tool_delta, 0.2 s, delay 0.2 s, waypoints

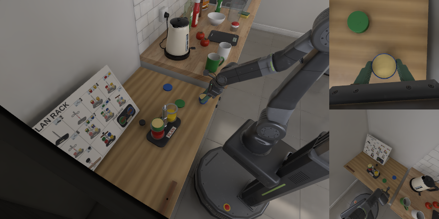R 238 714 660, -36 92 13, 33 0 94, 54. Camera 757, 1 78 62, 100 -2 0

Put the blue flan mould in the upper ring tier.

R534476459500500499490
